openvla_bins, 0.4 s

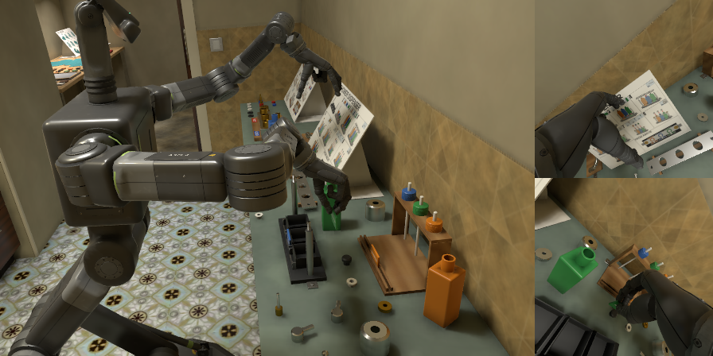R 159 74 1038, 12 95 28, 99 -13 3, 0, tips 15 40 124, 23 55 125, 7 55 125, -10 41 57, -22 40 52. L 154 -255 1287, 6 90 43, -99 9 -5, 96, tips 15 12 123, 24 -105 124, 6 -106 125, -10 -40 66, -22 -39 60. Base. Camera 1470, -7 -90 -43

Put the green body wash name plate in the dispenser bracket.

63 148 117 117 132 123 0 128 128 128 128 128 128 128 128 128 127 129 128 128 129 128 128 128 128 128 128 128 255 128 128 128 128 128 128 128 128 128 128 128 128 128 128 128 128 128 128
